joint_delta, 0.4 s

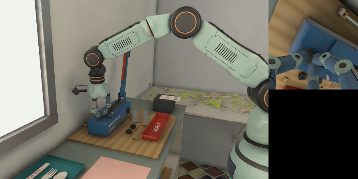R joints -9 40 70 -12 63 103, 595 56 102, 2 -16 -99, 3 -99 16, 2, tips 0 -16 145, 5 2 146, -4 2 146. Torso joints 264. Base. Camera 171 836 456, 32 -91 -27, -94 -34 3

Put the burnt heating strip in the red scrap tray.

R498493492498515500535t500528482i466481466m533481466 B500500500
